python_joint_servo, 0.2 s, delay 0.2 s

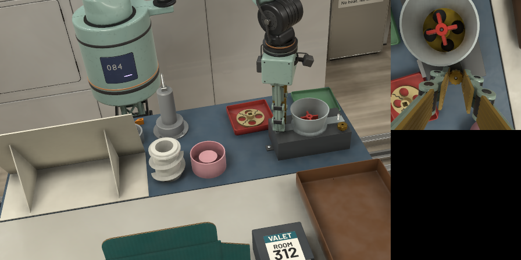R joints -36 46 99 0 35 -30, 677 474 103, 0 0 -100, 92 -40 0, 25. Torso joints 156. Camera 1817 169 1037, -78 4 -63, 13 99 -10
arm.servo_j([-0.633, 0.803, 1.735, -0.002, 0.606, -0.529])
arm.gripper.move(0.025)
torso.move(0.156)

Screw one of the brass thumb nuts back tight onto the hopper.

arm.servo_j([-0.630, 0.802, 1.739, 0.003, 0.598, -0.276])
arm.gripper.move(0.040)
